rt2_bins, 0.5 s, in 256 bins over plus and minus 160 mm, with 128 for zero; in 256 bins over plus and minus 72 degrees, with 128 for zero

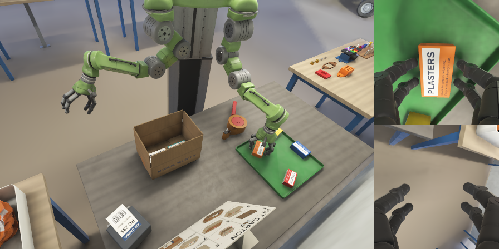R 307 -599 200, 33 -47 -82, 47 -67 58, 86, tips 19 -51 147, 18 51 147, -18 51 146, -18 -51 147. L 489 305 23, 0 0 -100, -58 -81 0, 62, tips 18 40 146, 18 -38 146, -18 -39 146, -18 39 146. Base. Camera 1086 -235 910, -66 15 -73, 14 99 7

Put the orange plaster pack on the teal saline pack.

0 128 128 128 128 128 128 83 128 128 128 128 128 128 128 128 128 128 128 128 128 128 127 128 128 128 143 128 126 128 128 131 128 128 131 128 128 125 128 128 128 128
